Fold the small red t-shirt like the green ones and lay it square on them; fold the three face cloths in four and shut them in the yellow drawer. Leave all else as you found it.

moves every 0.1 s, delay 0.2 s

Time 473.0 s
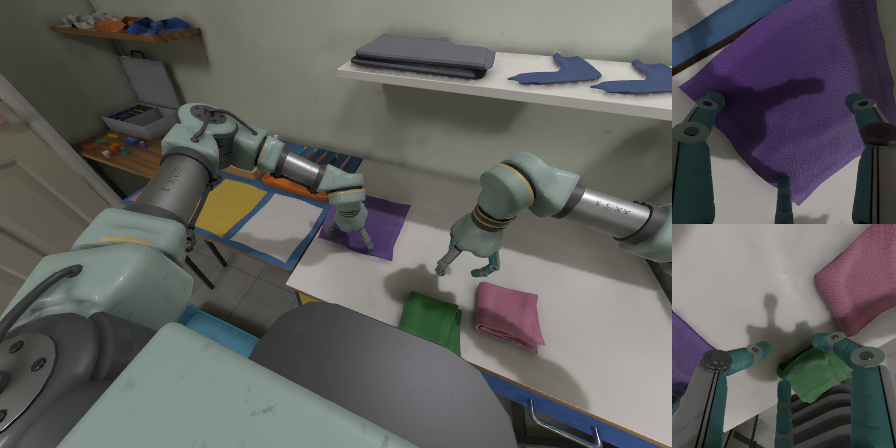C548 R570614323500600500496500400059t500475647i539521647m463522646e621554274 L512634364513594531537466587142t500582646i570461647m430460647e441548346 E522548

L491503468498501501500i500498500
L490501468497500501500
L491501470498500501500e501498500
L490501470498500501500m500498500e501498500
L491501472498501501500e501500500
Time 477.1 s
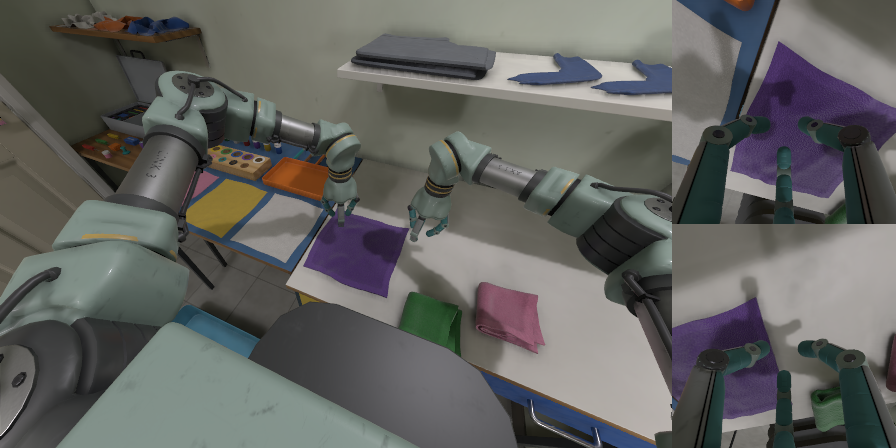C548 R558621354500600499537499407038t500473646i523513646m477514647e597555294 L502623371501600501585498552037t500527647i523487646m477487646e441536344 E522548

R494506513500493500500 L502503515500510501500
R495507513500493500500 L502505515500510500500
R494507513500493500500 L503505515500510500500
R495507513501493500500 L503506515500511500500
R495508513500493500500 L503506514501511500500
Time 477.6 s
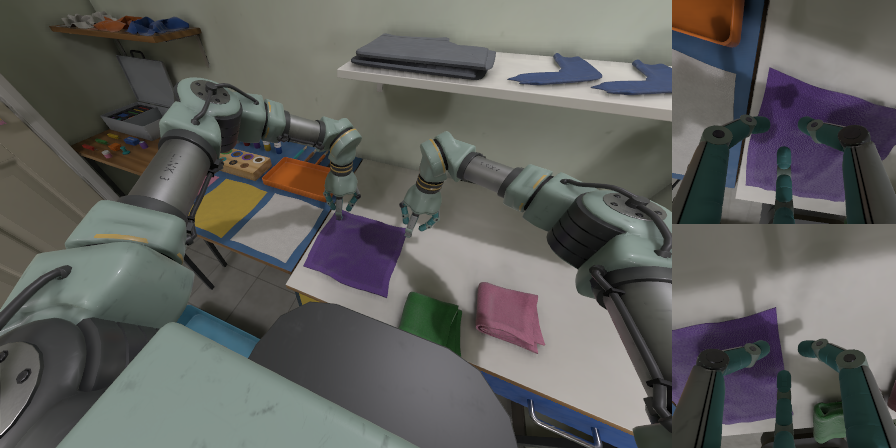C548 R556624360500600500546500411038t500473646i523513646m477514647e589556298 L503624378500600500592500539038t500527647i523487646m477487646e446538345 E522548

R495508513500493500500 L503506514501511500500
R495508513500493500500 L503506514501510500500
R495506512501493500500 L503506513500509500500
R496505509501494500500 L503504511500508500500
R497503506501496500500 L502503507500506500500
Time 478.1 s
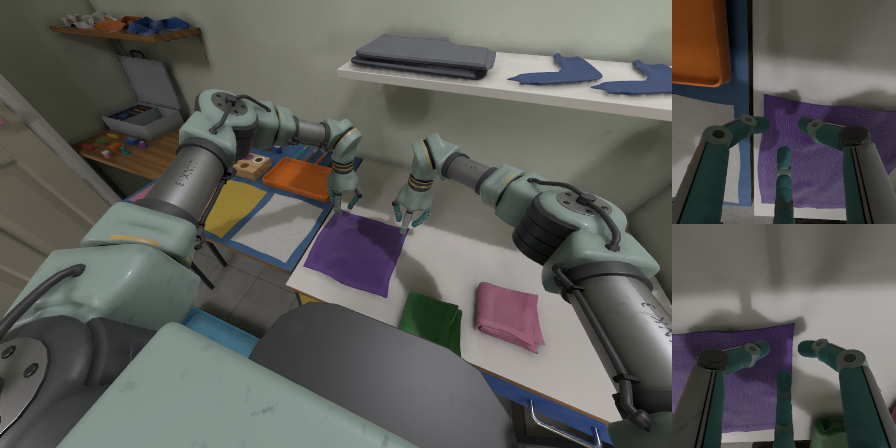C548 R553628367500600499557499418038t500473646i523513646m477514647e579558301 L504628386500600500598500521038t500527647i523487646m477487646e451543345 E522548

R498502503500497500500 L501501505501504500500
R499501501
hold
hold
hold
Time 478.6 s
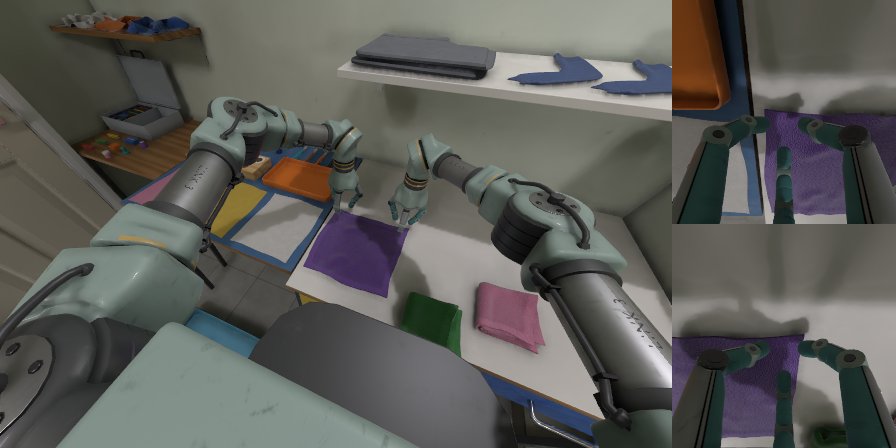C548 R552630370500600500562500421038t500473646i523513646m477514647e572560303 L505630390500600500599500514038t500527647i523487646m477487646e455545345 E522548

hold
hold
R501498497 L501498498
R501498496
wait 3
R500500497 L501501497
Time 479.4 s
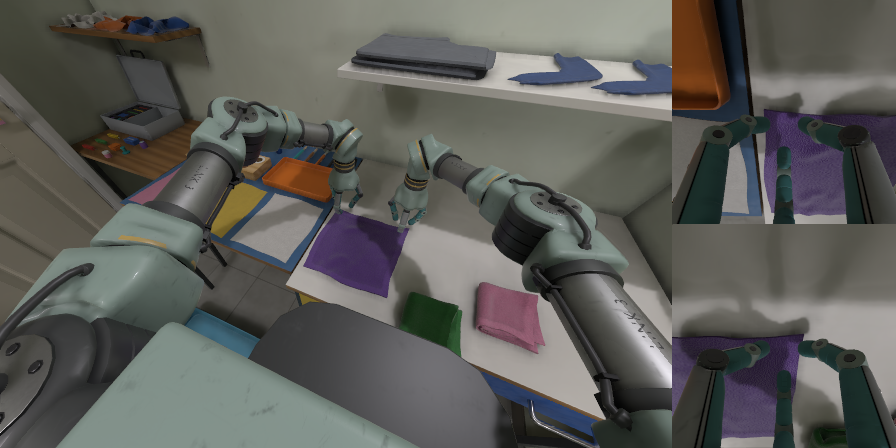C548 R552630370500600500562500421038t500473646i523513646m477514647e573560303 L505630389500600500599500514038t500527647i523487646m477487646e455545345 E522548

R499503497 L501503497
R498506496 L501507495
R498509495 L501508495
R498510495 L501510495
R499510496 L501510496
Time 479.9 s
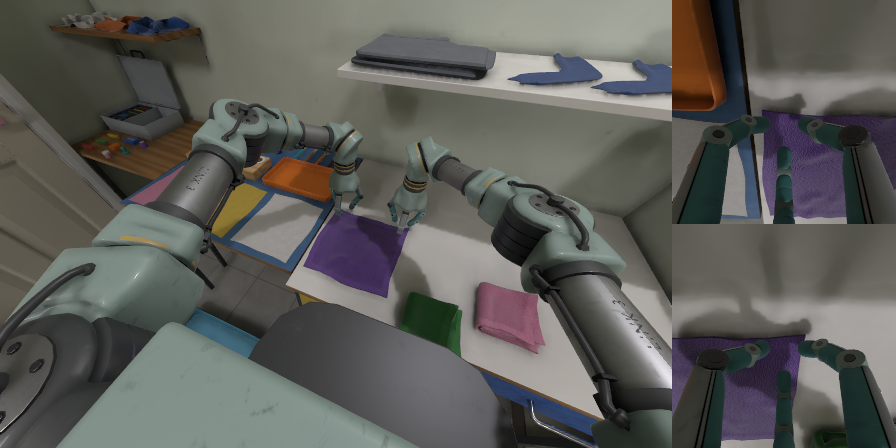C548 R551632370500600500562500421038t500473646i523513646m477514647e572561303 L505632389500600500599500514038t500527647i523487646m477487646e455546345 E522548

R499509497 L500509497
R500507497 L500507498
R500505498 L500505498
R501503498 L500503498
hold
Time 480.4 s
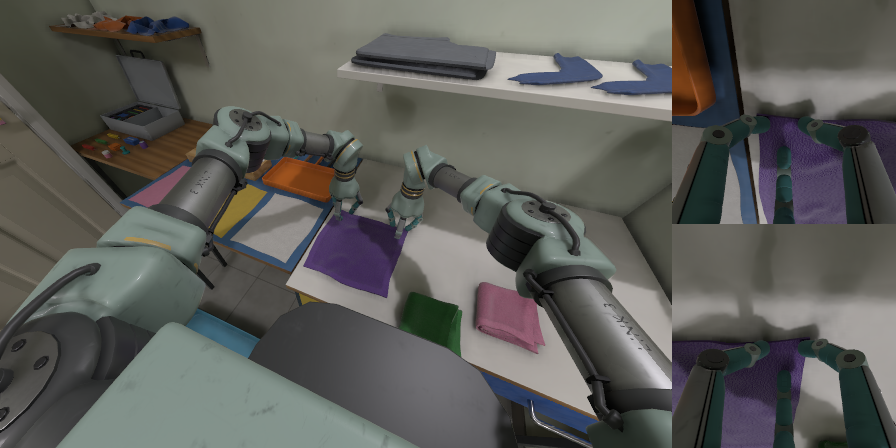C548 R551637369500600500562500421038t500473646i523513646m477514647e572564302 L505637388500600500599500514038t500527647i523487646m477487646e455549346 E522548

hold
Rt500500501i500500501
Lm499500501
Li500499501
Rt500504500i497498500m504498500 Lt500496500i497501501m502501501
Rt500506500i495497500m505497500 Lt500495500i496502500m504502500
Li495502500
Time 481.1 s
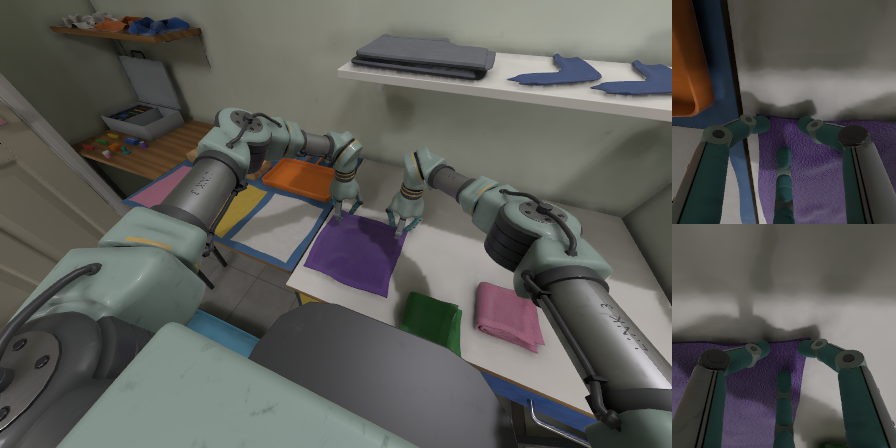C548 R551637369500600500562500421037t500473647i523513647m477514647e571564303 L505637388500600500599500514037t500527647i523487646m477487646e456550346 E522548

Rt500506500i495497500m505497500 Lt500495500i495503500m504503500
Rt500506500i495497500m505497500 Lt500494500i496503500m504503500
Rt500507499i495497500m505497500 Li496503500
Rt500502499i495497500m505497500 Lt500493499i496503500m504503500
Ri495497500m505497500 L499502499t500499499i496502500m504502500
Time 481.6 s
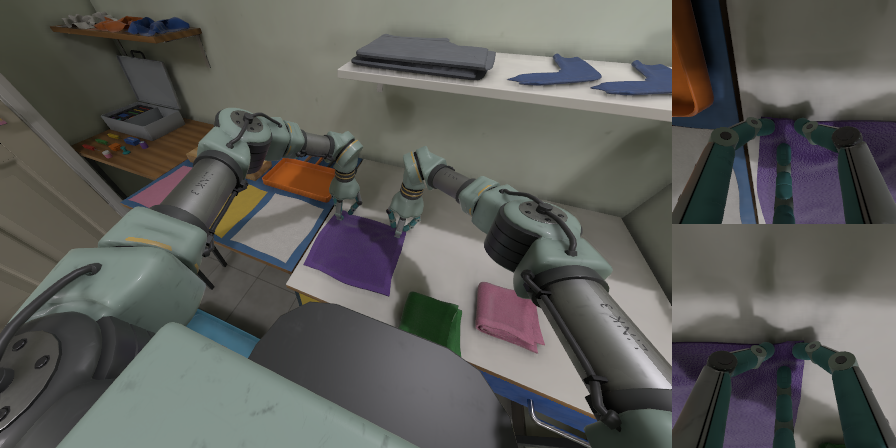C548 R550637370500600500562500421024t500479648i517509647m483510647e571564303 L506637388501600500599499514026t500522647i517490647m482489647e456550346 E522548

Ri495497500m505497500 Li496502500m504502500
Ri495497500m505497500 Li495502500m504502500
Ri495497500m505497500 Li496502500m504502500
Ri495497499m506497499 Li496502500m504502500
Ri494497499m506497499 Li496503500m504502500
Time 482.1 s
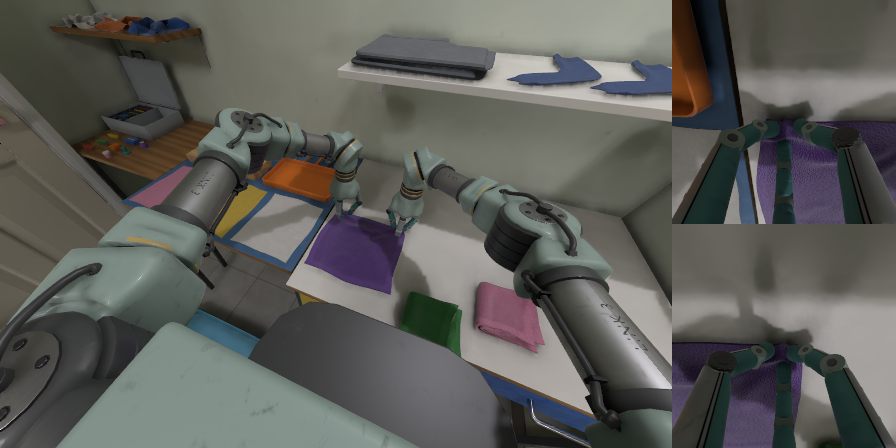C548 R551637370500600500562500421014t500479647i510506647m489506647e571564303 L506637388501600500599499514017t500521647i512493647m486492647e456550346 E522548

Ri494497499m507497499 Li496502500m504503500
Ri497499499m503499499 Li495502500m505503500
Rt500510496i487494492m513493492 Li494503500m503501500
Rt500518492i477489484m523488484 Li496502499m501500499
Rt500522489i471486477m530485477 Lt500491497i488506493m513506493
Rt500518490 Lt500483492i479511484m523512485
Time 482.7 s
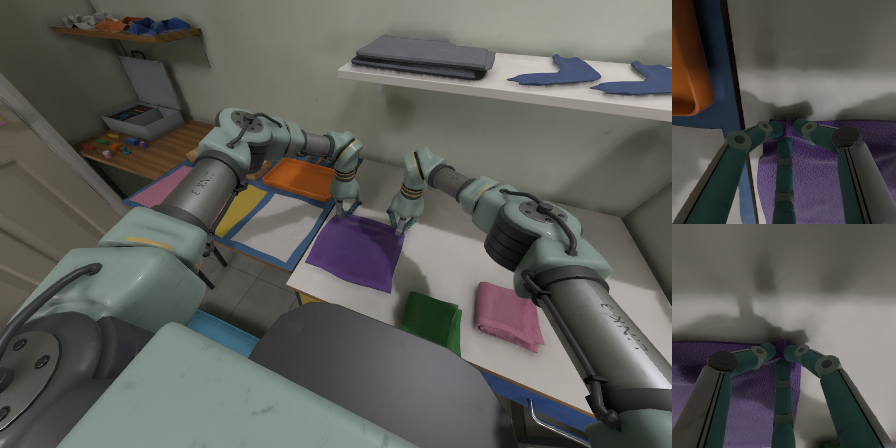C548 R551637370500600500562500421009t500481646i509503648m491503648e571564303 L506637389500600500599500514013t500521647i509496648m489494648e456550346 E522548

Lt500478488i473515477m530515478
Lt500482490i473513478
Li473512479m528513480
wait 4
R500498496 L499498497
R499494494 L498494495
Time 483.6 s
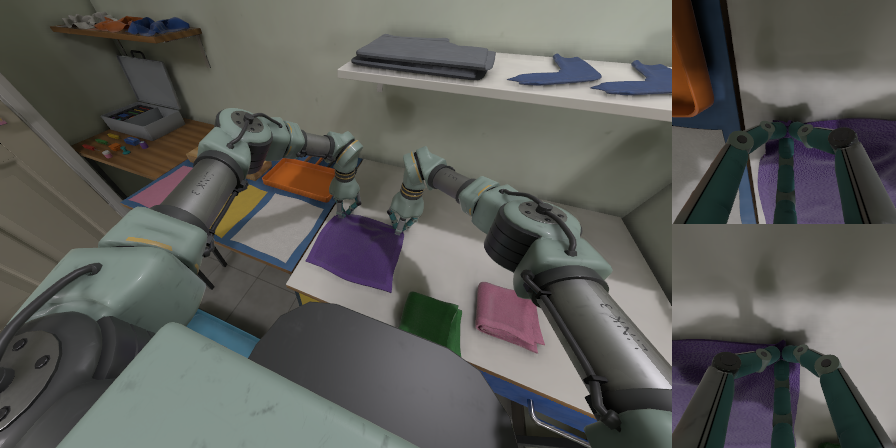C548 R551637369500600500562500421005t500486645i508501647m491502647e571565303 L506637388500600500599500514006t500515645i508499646m490498646e456550346 E522548

R498489492 L498489493
R498484491 L497485491
R498483491 L497484491
R498485491 L497485492
R498489493 L499489494
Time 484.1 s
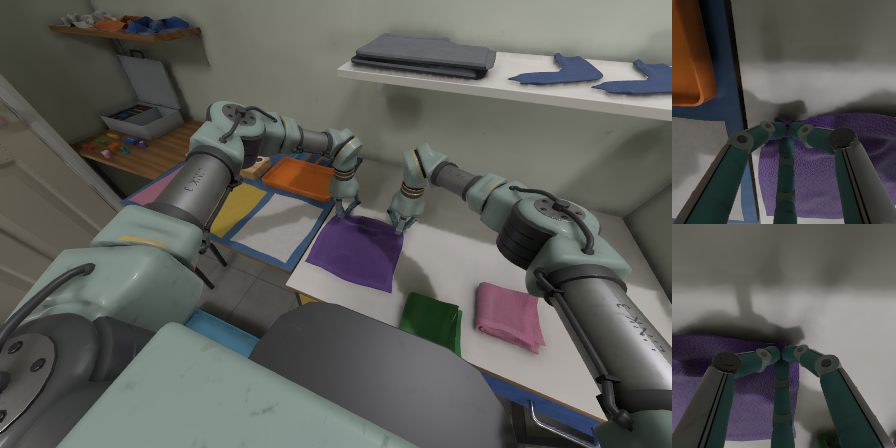C548 R550633367500600500562500421005t500486645i508501647m491502647e575562302 L505634386500600500599500514006t500515645i508499646m490498646e453547345 E522548

R499492495 L500492495
L500495497
hold
hold
hold
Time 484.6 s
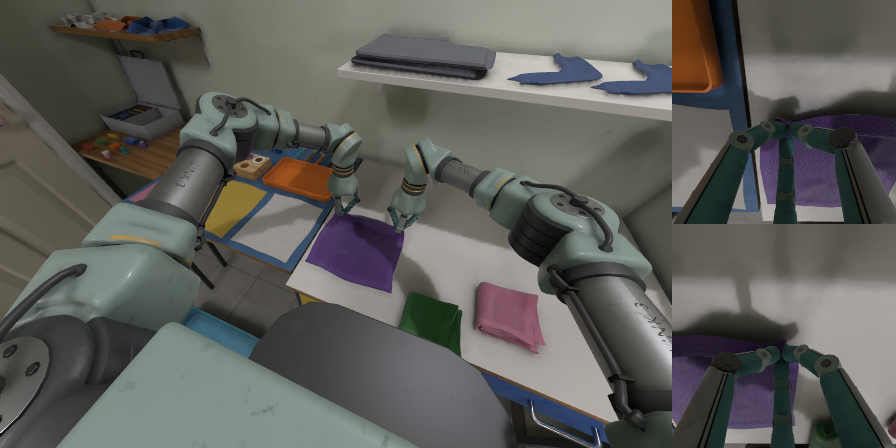C548 R549630365500600500562500421005t500486645i508501647m491502647e578559301 L504630384500600500599500514006t500515645i508499646m490498646e451544345 E522548

L500498498
R499497496501500500500 L499497496
R498494492502500500500 L498494492501500500500
R496490487503500499500 L496490487502500499500
R493487482503500499500 L494487482503500499500
R491486479504500498500 L492486479504500498500
R491488477505500498500 L491487477505500498500
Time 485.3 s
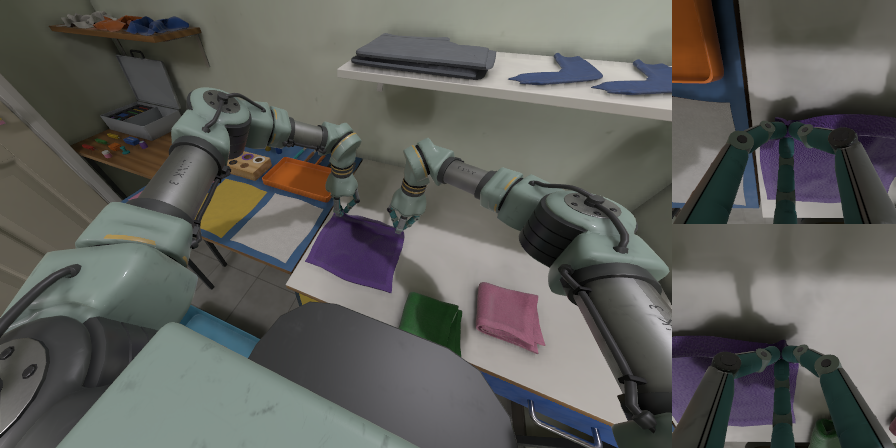C548 R548628363501600502562501421005t500486645i508501647m491502647e581559300 L503628381501600502599499514006t500515645i508499646m490498646e448542345 E522548

R491490476505500498500 L491489477506500498500
R491491476506500498500 L491491476506500498500
R491493475506500498500 L490493475506500498500
R490495475506500498500e510502495 L490495475506500497500i473512479
R491498474506500498500 L490498474506500497500
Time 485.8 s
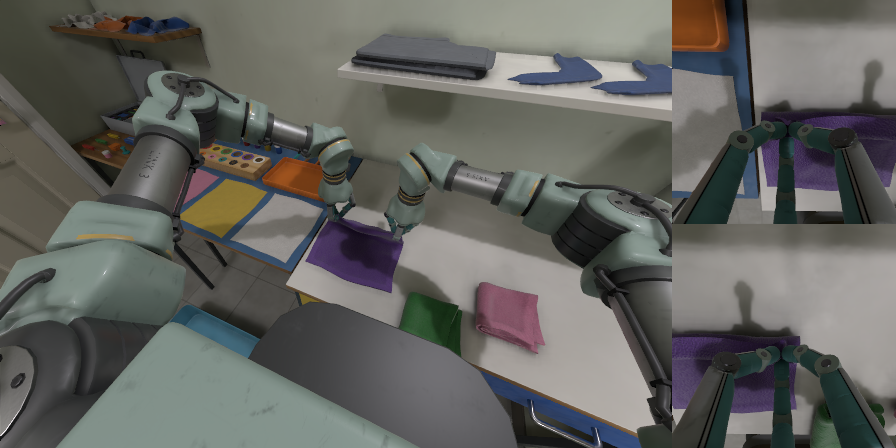C548 R544623353504599511562506422005t500486645i508501647m491502647e590555297 L499624372504599510599495514006t500515645i508499646m490498646e438536344 E522548

R490501475507500497500 L491501475507500497500
R491505475507500497500 L491505475507500497500
R491508476507500497500 L491507476507500497500
R492509478507500497500 L492508478507500497500e491505498
R493510481506500497500 L493509481507500498500
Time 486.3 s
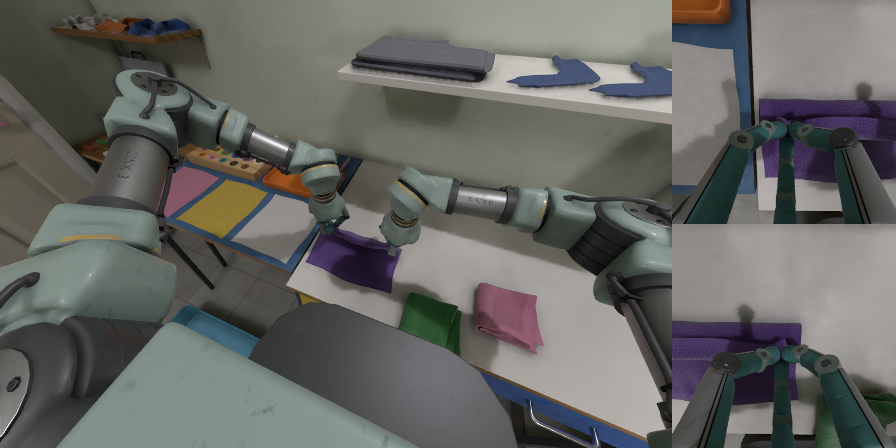C548 R539625343508597521562512423005t500486645i508501647m491502647e594557295 L495625361509597521599488513006t500515645i508500646m490498646e428535342 E522548

R495509485505500498500 L495508485505500498500
R497507489504500499500 L497506489504500498500
R498504493 L498504493
hold
hold
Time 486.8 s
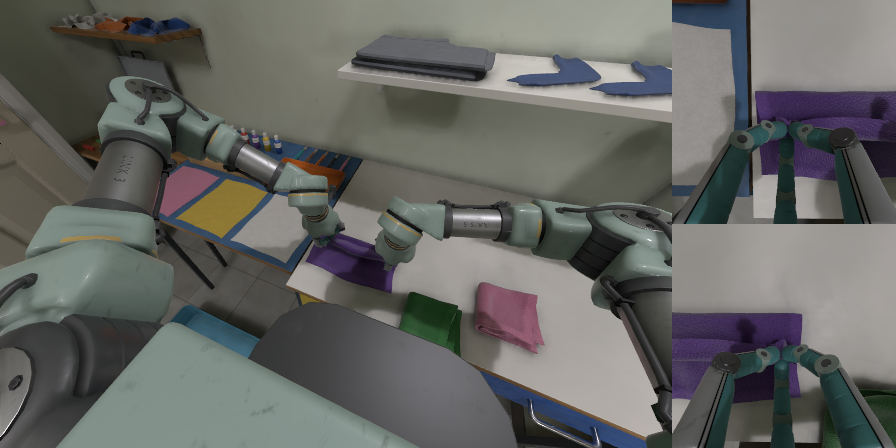C548 R537629336512595530562516424005t500486645i508501647m491502647e595559295 L492629355512595529598484512006t500515645i508500646m490498646e424537341 E522548

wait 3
R500499500 L501499499
R500499500501500499500
hold
L500499499
R501498499
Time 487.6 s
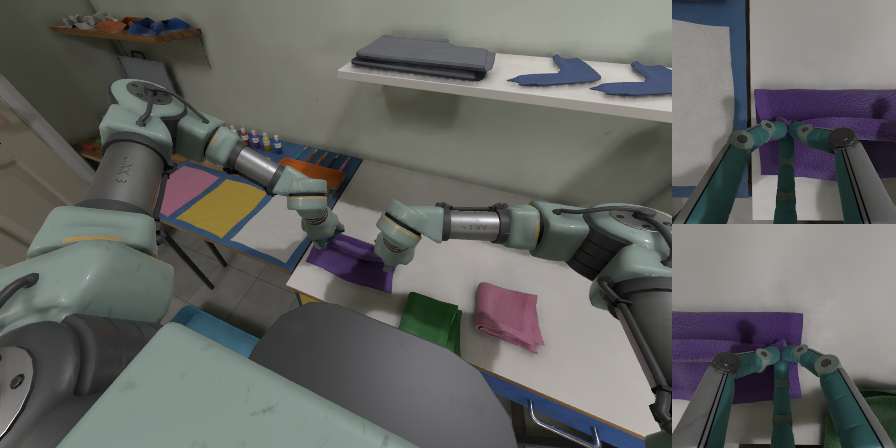C548 R537629336512595530563516424005t500486645i508501647m491502647e594559295 L492629355513595530598483511006t500515645i508500646m490498646e424538341 E522548

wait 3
R500500498501500500500 L500499498502500500500
R499501496503500499500 L499501496504500499500
R498503493505500498500 L498503493506500498500
R497504491506500498500e494498503 L497504492506500498500
R497504491507500497500e493495504 L497504491507500497500
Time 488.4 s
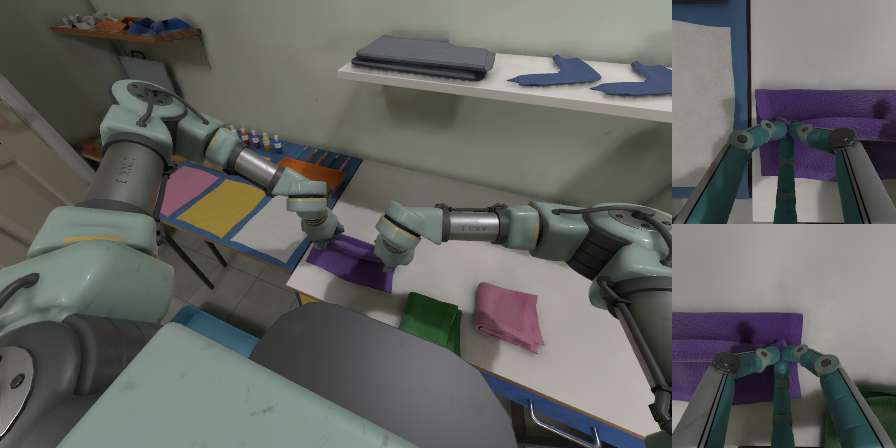C548 R537629336513594532563517424005t500486645i508501647m491502647e594559295 L492630354513594531598483511006t500515645i508500646m490498646e424538341 E522548

R497504492507500497500e494494504 L498504491507500497500
R498504492507500498500e492495504 L498504491507500497500e495516500
R498503493506500498500e493495504 L498503493506500498500e495516500
R499502494e494494504 L498502494504500499500e498508501
R499501496503500499500e494494503 L499500496503500499500e503500501
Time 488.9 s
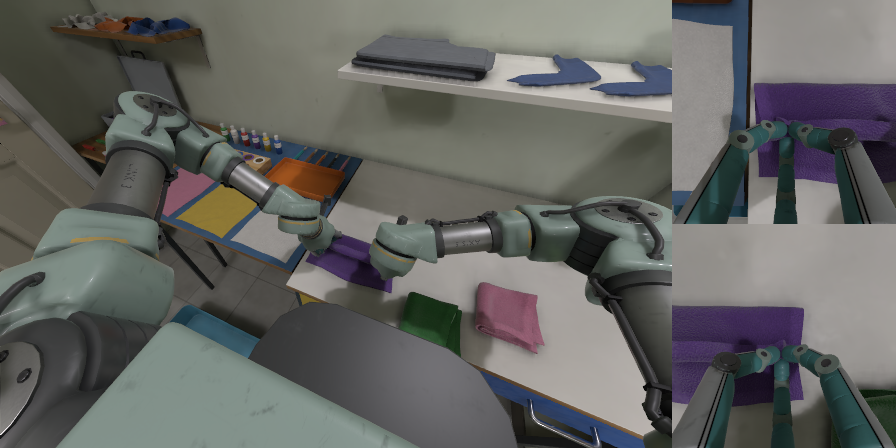C548 R535631333517590540563521426005t500486645i509501647m492502647e591557297 L491632352516590540597478509006t500515645i508500646m491499646e423543341 E522548

Le506497501
R500499498
hold
hold
hold
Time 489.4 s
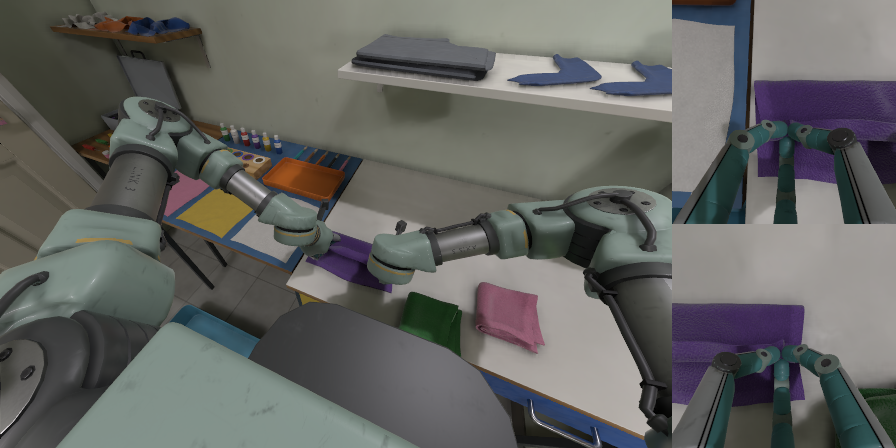C548 R535632332518587545564525427005t500486645i509501647m492501647e589554298 L490632350518587545597476508005t500514644i508501646m491499646e423544341 E522548

R500498497499500500500t500514492i475490482m525489482 L499498497t500487493i476508483m524509484
R499498495t500503497i490498492m510498492e499496501 L499498495499500501500t500498498i491500493m509501494e496503500
R499498493498500501500t500491501i509509499m491509499e498492501 L498498493498500501500t500510502i509489500m492491500e494505499
R499498493498500501500t500486502i515513500m485512500e499491502 L498498493498500501500t500514502i516486500m485488501e494506499
R499498493498500501500t500485503i517514501m482513501 L497498494498500501500t500516503i517485501m484487502e494503499
R498498494498500501500t500492501i512509501m487508501 L498497494498500501500t500508501i513491501m488492501
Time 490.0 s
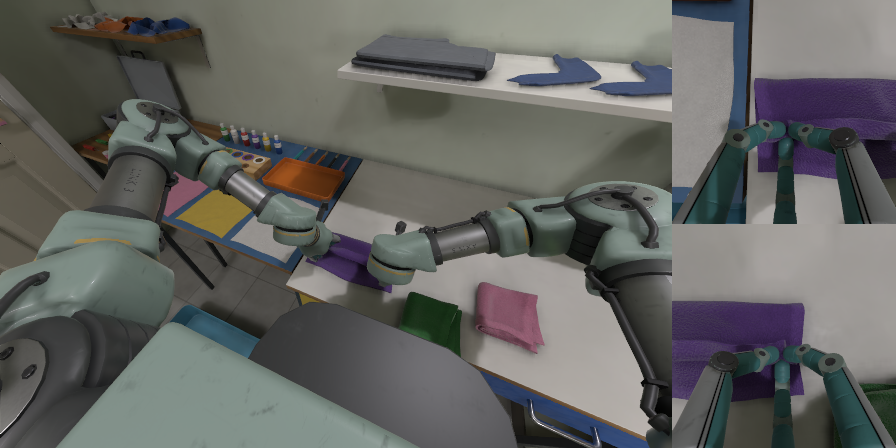C548 R534632330517588544564524427011t500483644i511504645m489505645e588553299 L490632349518588543597477508012t500517645i511496645m488495645e422545341 E522548

R499498493498500501500i505503500m495503500 L498497494498500501500i505497501m496497501
R499498493498500501500i501500500 L498498493498500501500t500499500
R499497493498500501500 L498498494498500501500i499501500m501501500
R498497494498500501500 L498497494498500501500
R499498494498500501500 L498497494498500501500
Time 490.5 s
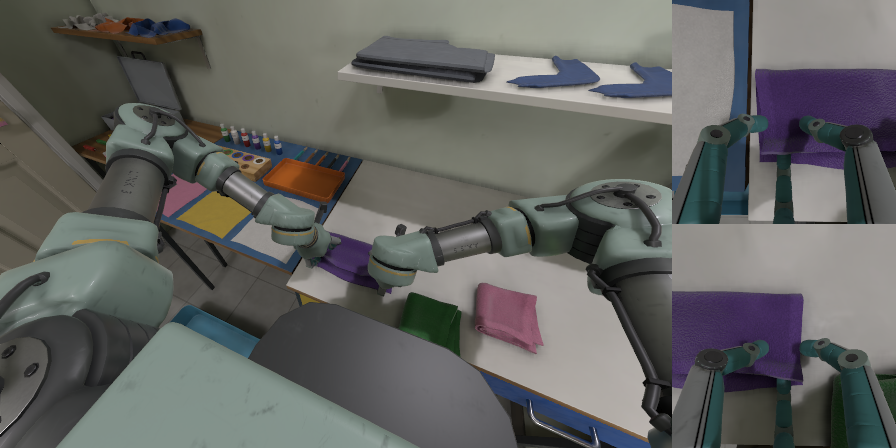C548 R534633328516590541563522426042t500472646i525515646m475514646e588552299 L488633347516590541597478509042t500529646i525485647m475485647e420546341 E522548

R499498494498500501500 L498498494498500501500
L499498495
R500498497499500500500
hold
hold
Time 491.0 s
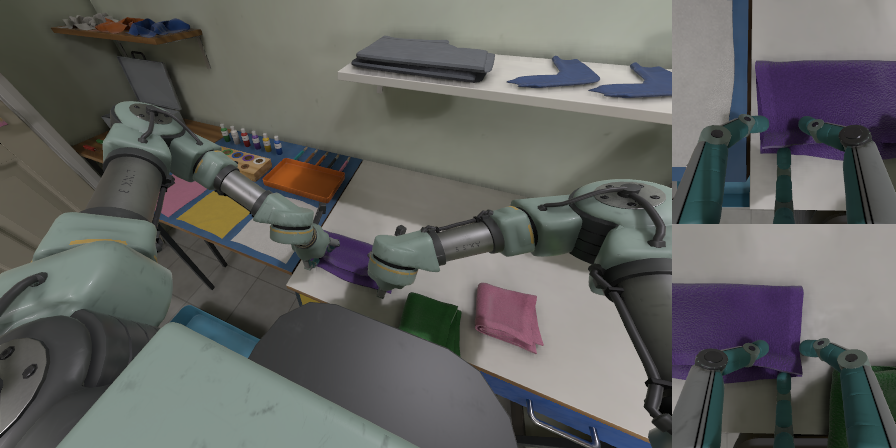C548 R533632325515591538563521425041t500472646i525514646m475514646e589552298 L487632344515591538597480510040t500528647i525486646m476486647e420545340 E522548

R500499499
R500498498t500495500i504502500m496503500 L500498499499500500500
R500495495497500501500t500486500i512507500m489507500 L499495495497500501500
R500490491494501503500t500485500i513507500m487507500 L499490492494499503500
R503481490492504505500 L501483490491497503500
R508476490492508507500i505503500m495503500 L504477491490495502500
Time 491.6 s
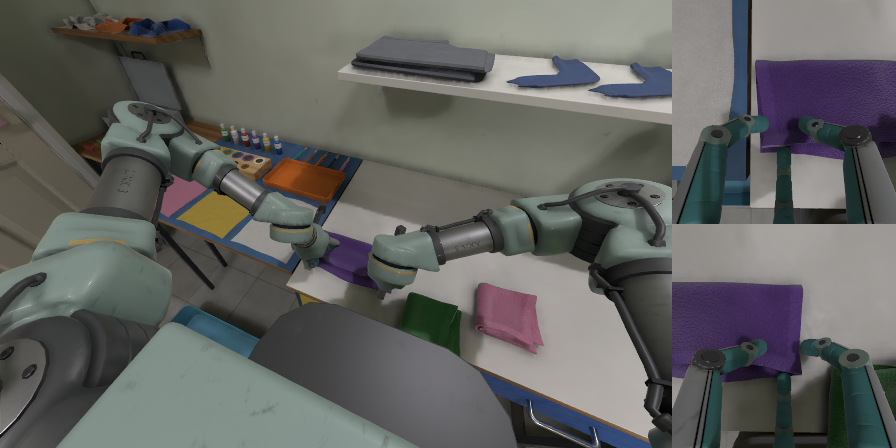C548 R533632325515592537563520425050t500467646i528516646m472517646e589552298 L487632344515592536597480510040t500528647i525486646m476486647e419545340 E522548

R515474492493512507500 L509476494490493502500
R520478493494513507500 L513479495491492502500
R525484492496513505500 L519486496493492501500
R529490491498513504500 L522492496495493500500
R532494489500513503500 L525496496496493500500
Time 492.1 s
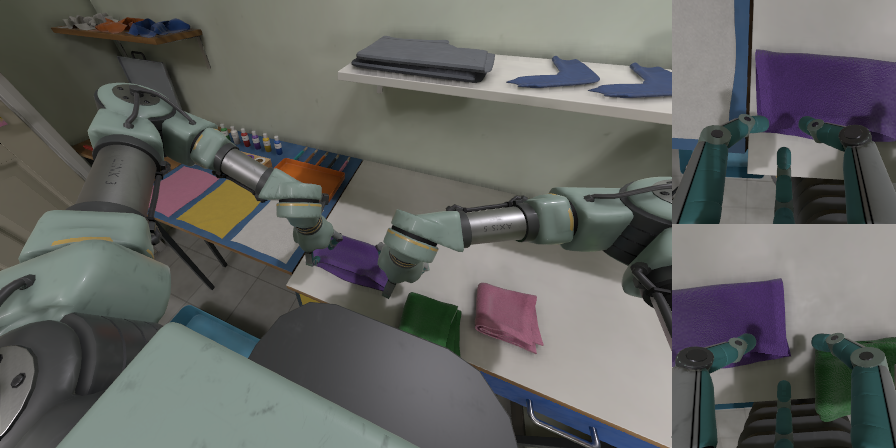C548 R536624321510596525553516417071t500456646i538522646m462522646e598548294 L489625341510596525597485519040t500528647i525486646m476486647e422538340 E522548

R533496489500514503500 L525498496496493501500e529500507
R533497488500514503500 L526499496496493501500e531499506
R533498489500514503500 L525499497496493501500e530501505
R534497489500513503500 L525498497496492500500
R533497489500513503500 L525499497496492500500
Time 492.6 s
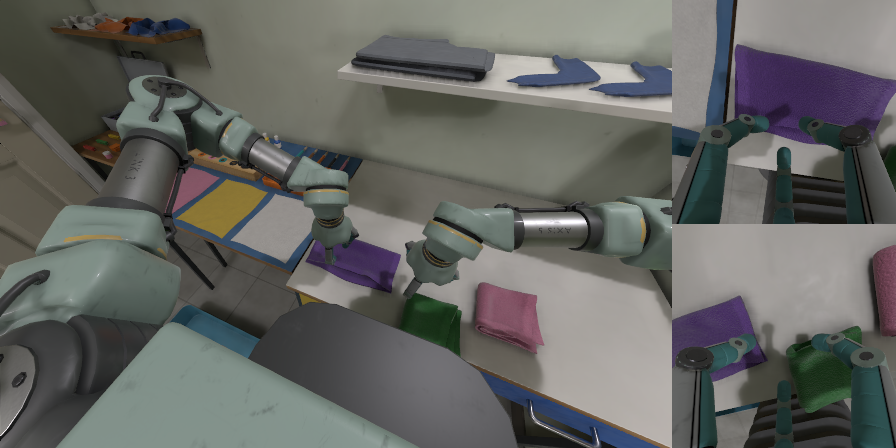C548 R551619317509597521531517406072t500456646i538522646m462522646e611547284 L500621339506598517594489532040t500528647i525486646m476486647e433536343 E522548

R533497489500513503500 L525500496496493500500
R533497489500514503500 L525500496496493501500
R533497489500514503500 L525499496496493500500
R532497489500513503500 L525499497496492500500
R532498489501513503500 L524500497496492500500
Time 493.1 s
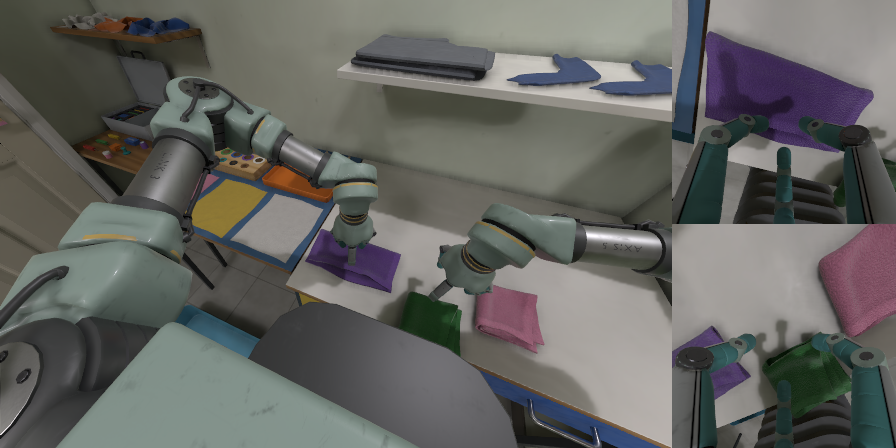C548 R566618312508598519509518402072t500456646i538522646m462522646e624549271 L511621338503599511589492544040t500528647i525486646m476486647e445538345 E522548

R532499490501513503500 L523501497496493500500
R533501491500513502500 L522503496497494501500
R532503492500511502500 L521505496497496501500
R532505493500510502500 L520507496498497501500
R532506493500510502500 L519509496498497500500
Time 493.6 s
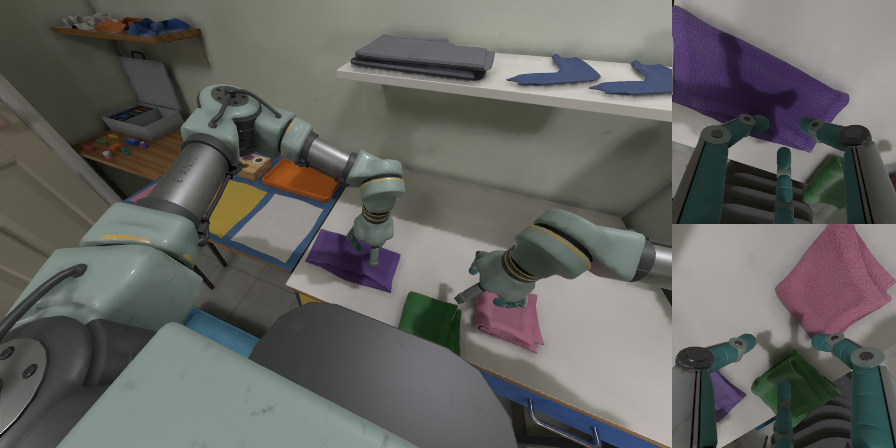C548 R581618308507598518488519403072t500456646i538522646m462522646e633550256 L522622337502600505584496555040t500528647i525486646m476486647e455541346 E522548

R532506493500510502500 L519510495498496500500
R531506493500510501500 L519509496498496500500
R529506494500509501500 L517508496499497500500
R525505495500508501500 L514507497499498500500
R518503496500506501500 L510505497499498500500
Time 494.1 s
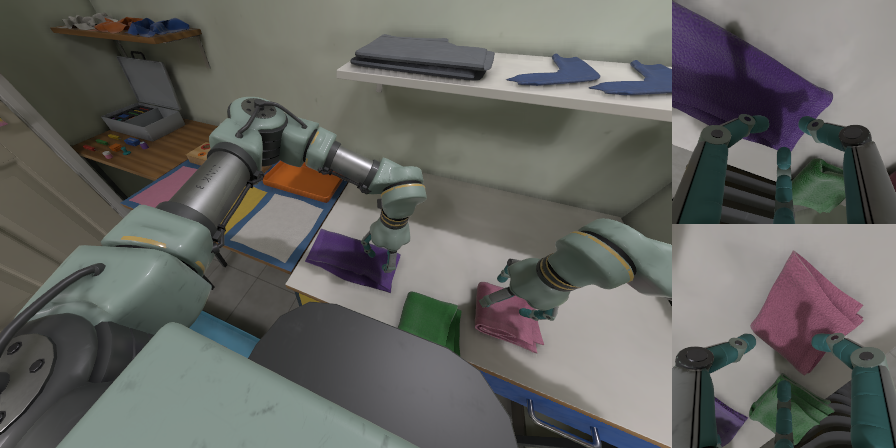C548 R596622305506598517472518406072t500456646i538522646m462522646e638553243 L532627335500600501581499559040t500528647i525486646m476486647e465545345 E522548

R512501497 L507503498
R505500499500502500500
R501499499
hold
hold
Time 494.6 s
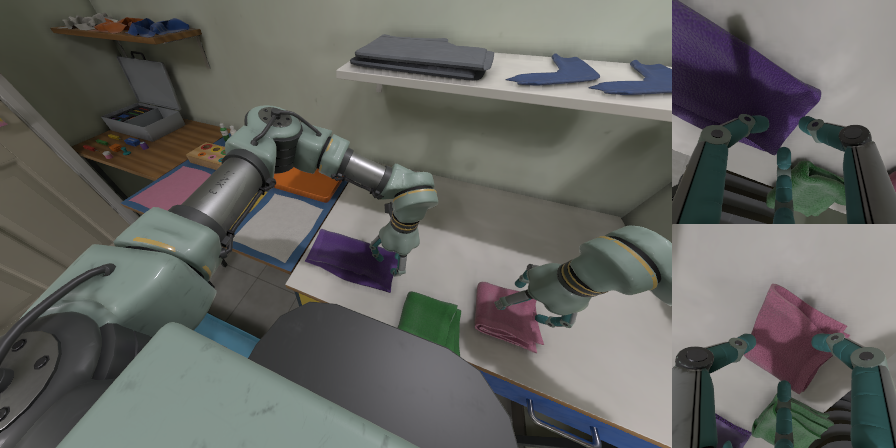C548 R605624303506599516463517408072t500456646i538522646m462522646e640554237 L537629334500600500579500562040t500528647i525486646m476486647e470548344 E522548

hold
hold
R498498500 L498499500
hold
R497498500
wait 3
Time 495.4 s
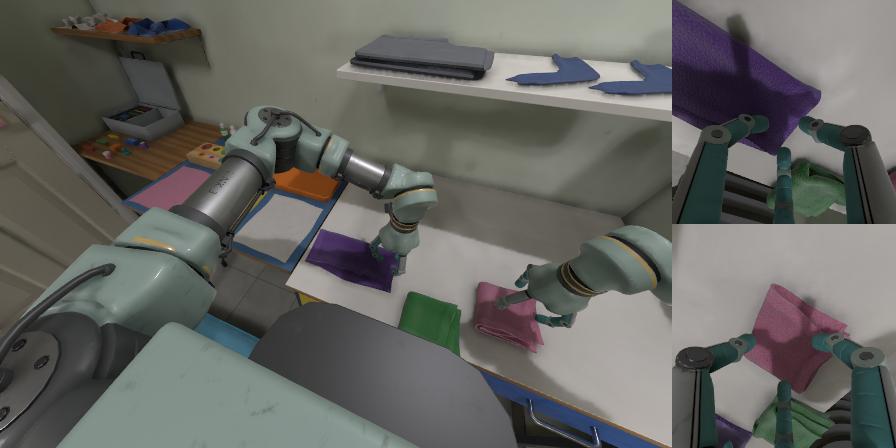C548 R604624304506599516463517409072t500456646i538522646m462522646e640554237 L536629334500600500579500561040t500528647i525486646m476486647e470548344 E522548

R499502500 L499501499
R498506500 L499504499
R497511500 L499507499
R497513500e498504506 L499509499
R497515500 L500511499
R497515501 L500511499
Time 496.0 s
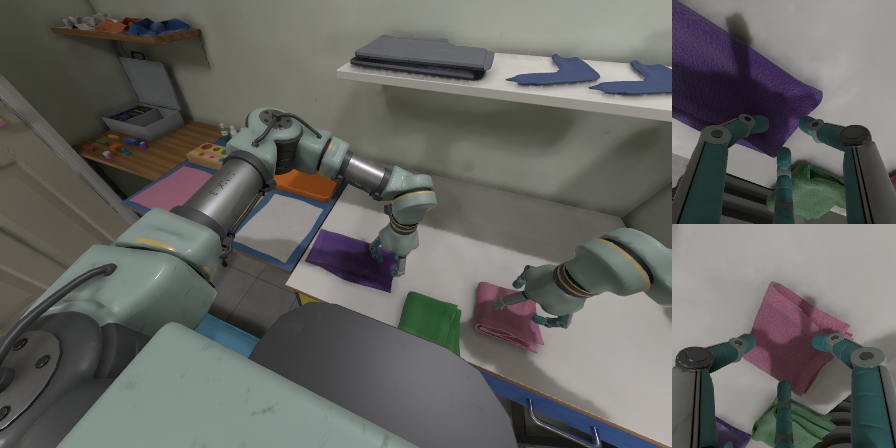C548 R604626304506599516463517409072t500456646i538522646m462522646e640555238 L536631334500600500579500562040t500528647i525486646m476486647e470549344 E522548

R496514500 L500510499
R496512500 L500508499
R497509500 L499506499
R498506500 L499504499
hold
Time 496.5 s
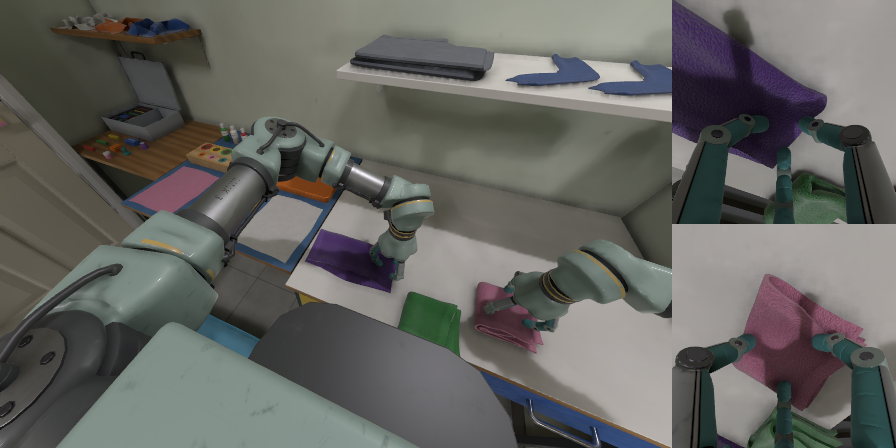C548 R603633304506599516463517409072t500456646i538522646m462522646e639558239 L537636334500600500579500561040t500528647i525486646m476486647e471553344 E522548

L499502499
Rm498500501
Lt500501500
Ri498500500 Li499500501m499500501
Rm498501501
R498501499m498502501 Lt500497501i497501501m503502501
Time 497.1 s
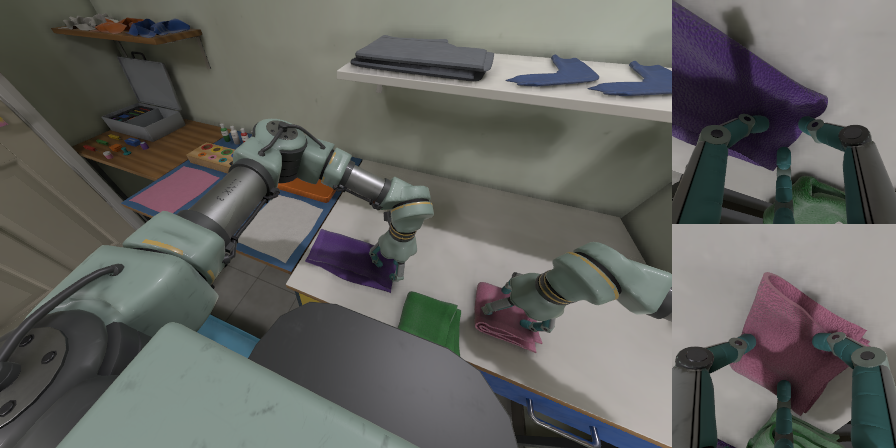C548 R603634305506599516463517409071t500456646i539522646m463521646e639559240 L537637334500600500579500562039t500527646i525486646m476486646e472553344 E522548

R497501496m498502501 Lt500496500i495502500m504502500
R496501492i498500501 Lt500496500i495503500m505503500
R494501486m497503501 Lt500494500i495503500m505503500
R492501482 Li495503500m505503500
R491501480500500500500i500503501m498504501 Lt500495500i495503500m505503500
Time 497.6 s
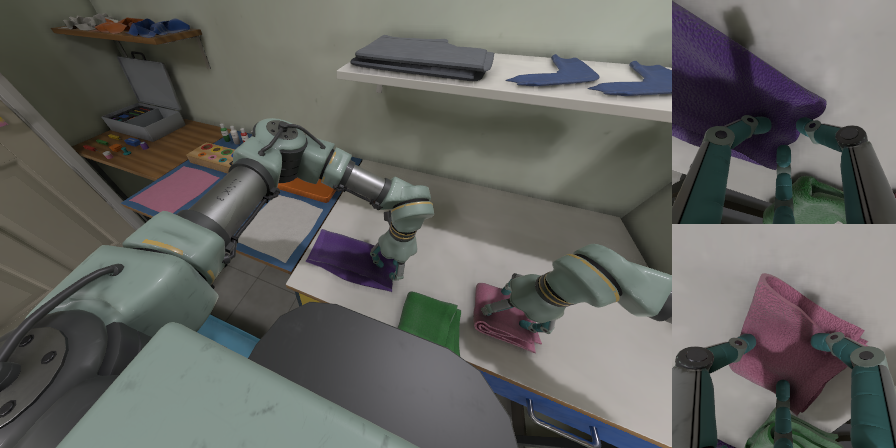C548 R602634303507598516463517409070t500456646i537520646m462520647e639559240 L537637334500600500579500562032t500524647i521488647m480488647e472553344 E522548

R491501479 Lt500495500i495503500m505503500
R492501479i501504500m499504500 Lt500494500i495503500m505503500
R492501479m499504500 Lt500495500i494503500m505503500
R492502480i502504500m499505500 Lt500494500m505503500
R491501480i502504500 Lt500494500i494503499m506503499
